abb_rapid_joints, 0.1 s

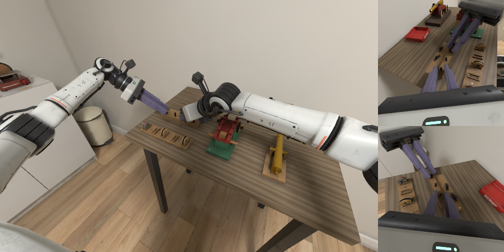R joints 89 -4 -93 66 -109 41 25, 600 229 42, 45 61 -65, 80 -60 0, 22. L joints 64 51 -42 57 -73 84 -68, 612 333 42, 30 -70 -65, -92 -40 0, 22. Torso joints 209. Base. Head 22 39. Camera 150 32 389, 72 29 -63, 37 -93 0
T_ROB_R: MoveAbsJ [88.9,-3.7,-92.7,65.5,-108.7,40.6,25.0], vmax, fine, tool0;
T_ROB_R: g_MoveTo 22.4;
T_ROB_L: MoveAbsJ [64.1,50.9,-42.2,56.5,-72.8,84.2,-68.0], vmax, fine, tool0;
T_ROB_L: g_MoveTo 22.4;
Set_torso [209.1];
Set_base [0.0,0.0,0.0];
Set_head [22.0,39.1];

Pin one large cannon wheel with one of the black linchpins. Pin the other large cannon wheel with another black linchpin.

T_ROB_R: MoveAbsJ [88.5,-3.8,-93.0,65.5,-109.1,40.3,25.2], vmax, fine, tool0;
T_ROB_L: MoveAbsJ [63.7,50.8,-42.3,56.4,-72.8,83.9,-68.4], vmax, fine, tool0;
Set_head [22.1,39.1];
